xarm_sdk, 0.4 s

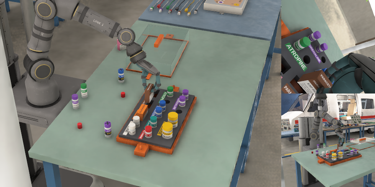R 522 30 103, -1 -26 -97, 100 -1 0, 15, tips 12 25 104, 18 52 106, 3 53 105. Camera 1003 -1361 1120, -29 77 -58, 94 34 -1
arm.set_servo_cartesian([521.9, 30.3, 103.2, -179.8, 15.2, 89.6])
arm.set_gripper_position(160)
arm.move_thumb(11.8, 24.6, 104.5)
arm.move_index(17.9, 51.7, 105.8)
arm.move_middle(3.0, 53.1, 104.7)

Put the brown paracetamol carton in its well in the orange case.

arm.set_servo_cartesian([522.6, 27.7, 88.5, -179.6, 15.1, 89.8])
arm.set_gripper_position(3)
arm.move_thumb(13.4, 37.7, 100.7)
arm.move_index(17.2, 41.8, 102.6)
arm.move_middle(3.5, 49.9, 103.3)
